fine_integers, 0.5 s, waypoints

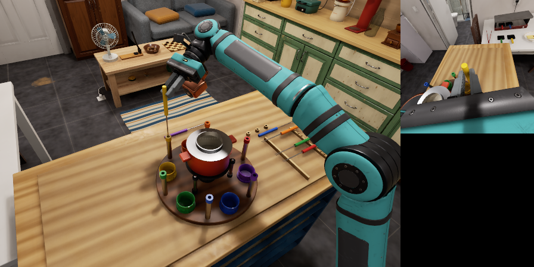R 784 207 316, -22 84 -50, 97 26 0, 12. Camera 223 486 726, 59 -43 -68, -57 -82 3
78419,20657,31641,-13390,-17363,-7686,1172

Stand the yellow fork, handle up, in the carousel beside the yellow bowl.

78459,20626,24687,-13391,-17357,-7676,0
